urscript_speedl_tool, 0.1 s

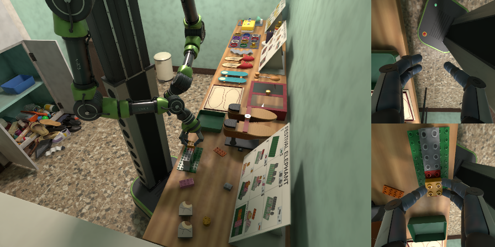R -32 785 741, -5 100 0, -96 -5 27, 25, tips 0 -19 143, 12 23 146, -12 23 146. L -125 776 962, 0 100 0, -93 0 38, 43, tips 0 30 146, 12 -30 147, -12 -30 147. Base. Camera 869, -5 66 75, 100 8 0

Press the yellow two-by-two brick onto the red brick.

speedl(in_tool([0.000, 0.000, 0.000, 0.00, 0.00, 0.00]), a=5) # right
rq_move(204) # right
set_thumb([0.000, -0.012, 0.010]) # right
set_index([0.000, 0.021, 0.001]) # right
set_middle([0.000, 0.021, 0.000]) # right
speedl(in_tool([0.000, 0.000, 0.000, 0.00, 0.00, 0.00]), a=5) # left
rq_move(169) # left
set_thumb([0.000, 0.000, 0.000]) # left
set_index([0.000, 0.000, 0.000]) # left
set_middle([0.000, 0.000, 0.000]) # left
set_base([0.000, 0.000, 0.00])
